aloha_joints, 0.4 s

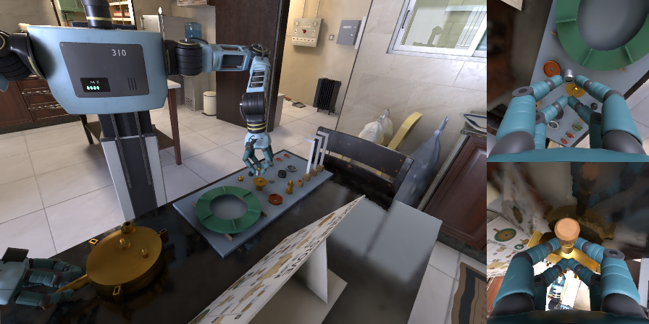R joints 45 41 -65 69 -63 63 -28, 495 -131 818, -5 78 -63, -88 -33 -34, 14, tips 18 -16 130, 19 15 130, -19 5 131, -19 -5 131. L joints 82 103 -103 132 -114 70 -101, 328 410 900, 13 12 -98, -70 -70 -17, 16, tips 19 17 131, 19 -15 131, -19 -6 131, -19 6 131. Torso joints 726. Base. Camera 892 78 1302, -78 37 -51, 40 92 5
[1.428, 1.796, -1.804, 2.308, -1.981, 1.228, -1.758, 0.14, 0.019, 0.017, 0.131, 0.019, -0.015, 0.131, -0.019, -0.006, 0.131, -0.019, 0.006, 0.131, 0.787, 0.722, -1.141, 1.198, -1.101, 1.094, -0.489, 0.13, 0.018, -0.016, 0.130, 0.019, 0.015, 0.130, -0.019, 0.005, 0.131, -0.019, -0.005, 0.131, 0.726, 0.000, 0.000, 0.000]

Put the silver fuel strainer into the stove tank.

[1.453, 1.654, -1.771, 2.286, -1.819, 1.260, -1.368, 0.01, 0.019, 0.014, 0.130, 0.019, -0.009, 0.129, -0.019, 0.001, 0.128, -0.019, -0.001, 0.128, 0.787, 0.723, -1.141, 1.199, -1.101, 1.094, -0.489, 0.00, 0.018, -0.004, 0.126, 0.019, -0.007, 0.119, -0.019, -0.017, 0.119, -0.019, 0.017, 0.119, 0.726, 0.000, 0.000, 0.000]
